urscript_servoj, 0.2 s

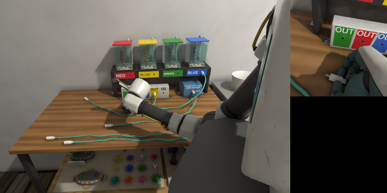R joints 19 2 83 -28 -65 85, 572 -320 -4, 43 14 -89, 32 -95 0, 2, tips 18 33 106, 19 55 108, 6 44 71, -10 40 63, -21 39 57. Torso joints 337. Base. Camera 94 254 466, 47 -74 -48, -85 -52 -4
servoj([0.3246, 0.0417, 1.4404, -0.4838, -1.1292, 1.4756])
rq_move(250)
set_thumb([0.018, 0.033, 0.106])
set_index([0.019, 0.055, 0.108])
set_middle([0.006, 0.044, 0.071])
set_ring([-0.010, 0.040, 0.063])
set_little([-0.021, 0.039, 0.057])
set_torso([0.337])
set_base([0.000, 0.000, 0.0000])

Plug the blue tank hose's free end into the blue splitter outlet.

servoj([0.3280, 0.0411, 1.4703, -0.4764, -1.1611, 1.4566])
rq_move(255)
set_thumb([0.018, 0.037, 0.104])
set_index([0.020, 0.048, 0.105])
set_middle([0.006, 0.044, 0.069])
set_ring([-0.010, 0.041, 0.061])
set_little([-0.020, 0.039, 0.055])
set_base([0.000, 0.000, -0.0001])
